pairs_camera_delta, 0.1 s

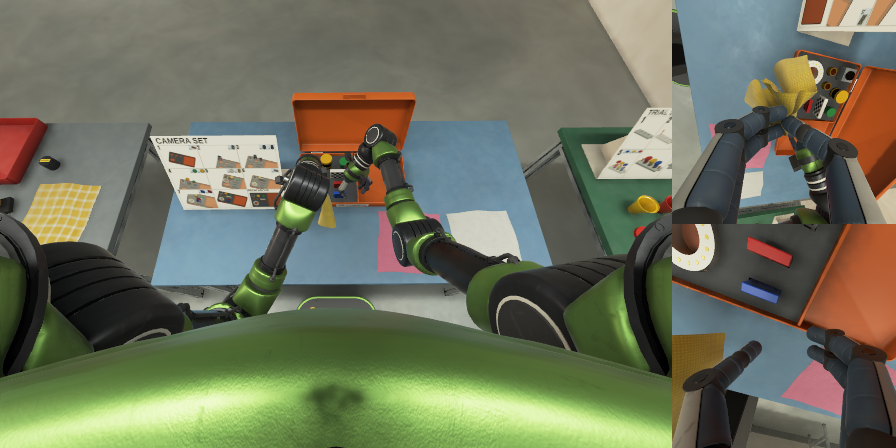R 66 -119 943, -2 47 88, 89 -39 22, 50, tips 0 -34 145, 12 33 147, -12 33 146. L -62 -103 737, 2 16 99, -11 -98 17, 0, tips 0 7 143, 12 -5 145, -12 -6 145. Base. Head 0 69. Camera 953, 0 -36 -93

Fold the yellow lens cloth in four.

R: position x=-24 y=+0 z=+0 rotation rx=-9.0 ry=+6.5 rz=+7.7 grip=+1 thumb thumb_x=+0 thumb_y=+0 thumb_z=+0 index index_x=+0 index_y=+0 index_z=+0 middle middle_x=+0 middle_y=+0 middle_z=+0 | L: position x=+0 y=+0 z=+0 thumb thumb_x=+0 thumb_y=-4 thumb_z=-2 index index_x=+0 index_y=+3 index_z=-1 middle middle_x=+0 middle_y=+3 middle_z=-1 | base forward=+0 left=+0 turn_left=+0.0 | head pan=+0.0 tilt=-0.1
